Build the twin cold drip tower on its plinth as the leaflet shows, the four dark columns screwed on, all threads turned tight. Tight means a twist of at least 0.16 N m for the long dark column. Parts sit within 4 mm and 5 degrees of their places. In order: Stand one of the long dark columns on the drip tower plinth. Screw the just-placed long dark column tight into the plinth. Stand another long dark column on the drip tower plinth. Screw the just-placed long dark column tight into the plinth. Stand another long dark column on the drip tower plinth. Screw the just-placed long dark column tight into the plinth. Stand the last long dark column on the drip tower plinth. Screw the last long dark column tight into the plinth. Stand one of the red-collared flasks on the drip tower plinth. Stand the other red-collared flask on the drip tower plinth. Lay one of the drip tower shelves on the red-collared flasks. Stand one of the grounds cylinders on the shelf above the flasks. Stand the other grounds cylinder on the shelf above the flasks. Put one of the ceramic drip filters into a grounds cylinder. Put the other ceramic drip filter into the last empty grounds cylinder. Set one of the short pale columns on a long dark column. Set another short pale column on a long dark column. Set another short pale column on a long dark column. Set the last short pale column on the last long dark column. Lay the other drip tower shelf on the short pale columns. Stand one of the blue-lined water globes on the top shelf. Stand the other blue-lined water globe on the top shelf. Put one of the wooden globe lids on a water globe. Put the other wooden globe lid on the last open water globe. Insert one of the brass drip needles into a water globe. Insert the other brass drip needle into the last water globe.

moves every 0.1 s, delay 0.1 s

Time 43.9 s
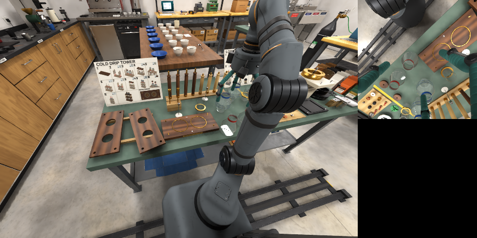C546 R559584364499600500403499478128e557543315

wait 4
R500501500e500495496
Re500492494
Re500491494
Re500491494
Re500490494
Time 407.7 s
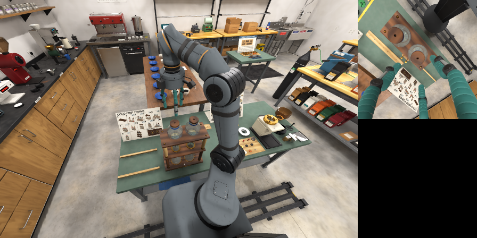C546 R493604370501600500522500402082e532547329

hold
hold
hold
R499500506500500500462
R498504513
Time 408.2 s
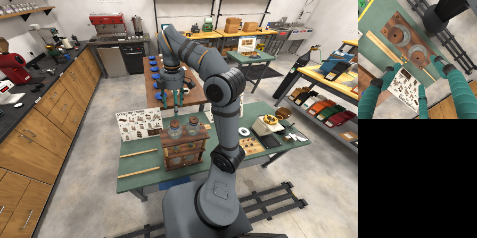C546 R493604370500600500522500402082e532547329

R497518522
R496531529501500501500
R497537532
R497538533
R497539533
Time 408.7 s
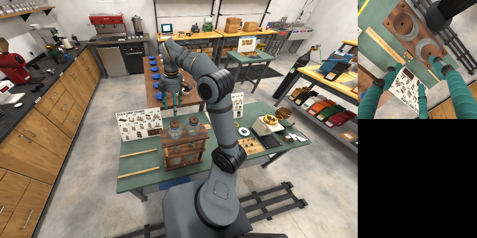C546 R491619385500600500522500402070e527554339

R498541534502501501500
R499541533
R500540532502500501500
R501541532
R501542531502500501500e497526522
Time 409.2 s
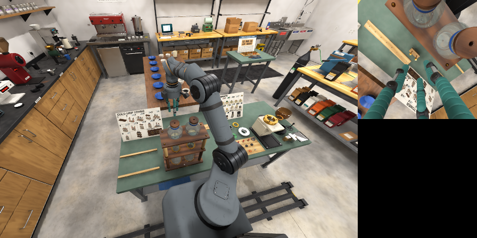C546 R491642403500600501521501402044e523565353

R500545527e498529520
R500547523502500501500
R500548518
R500549514502500501500
R499551509
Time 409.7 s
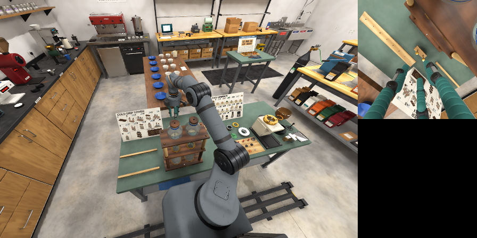C546 R491668415500600502521502402044e521580363

R499552506502500501500
R499551504
R499551503502500501500e499531505
R499549502e499534505
R499545502
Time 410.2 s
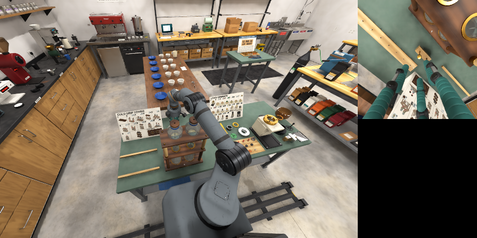C546 R491696417499600504521504402044e519597368

R499536502
R499526501501500501500
R499512501
R500503500
hold
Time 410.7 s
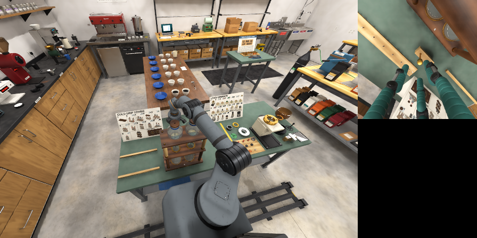C546 R491708417498600505521505402044e518605370

hold
hold
Re497495503
Re495487504
Re492486507
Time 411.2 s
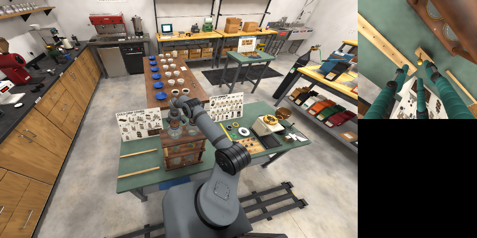C546 R490708417498600505521505402044e517604370

Re492485506
Re491485506
hold
hold
hold
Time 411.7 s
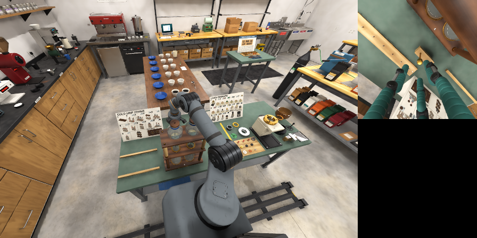C546 R491708417498600505521505402044e514597373

R499509496
R498518493500499500500
R498525495
R499526499
R500524500
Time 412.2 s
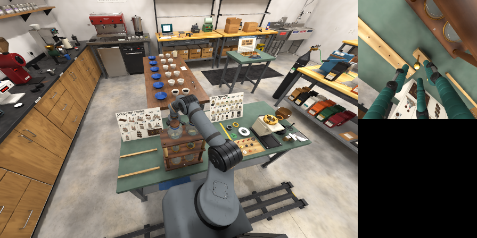C546 R490717415498600505521505402044e512603374

R500518501
R500509500
hold
hold
hold
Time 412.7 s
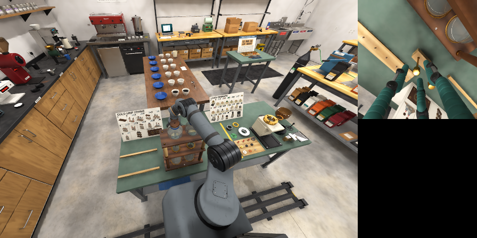C546 R490722416498600505521505402044e512607375

R500500500500500500464
hold
hold
hold
hold
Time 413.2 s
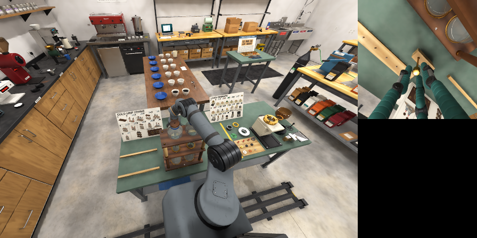C546 R490722416498600505521505402019e512607375

hold
hold
hold
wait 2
R500491500
R500481500
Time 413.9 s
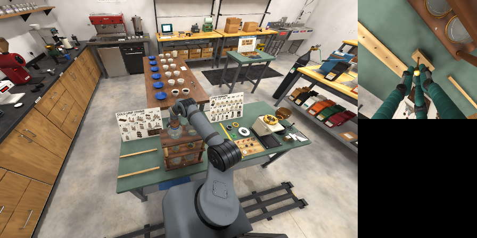C546 R490722415498600505521505402016e512606374

R500476500
R500476500
R500476500
R500475500
R500471500
